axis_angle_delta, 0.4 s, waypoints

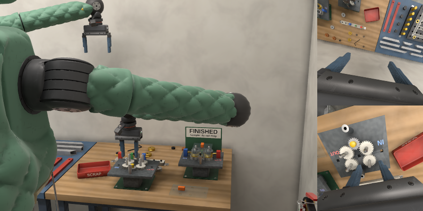R 635 -234 114, 0 0 -100, 1 100 0, 48. L 900 -17 540, 0 0 -100, 0 100 0, 110. Base. Camera -766 -657 718, 95 19 -26, 19 -98 -3

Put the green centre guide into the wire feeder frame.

right position: 8.4 2.1 0.8
left position: 0.1 0.1 0.0
base: 0.0 0.0 0.0
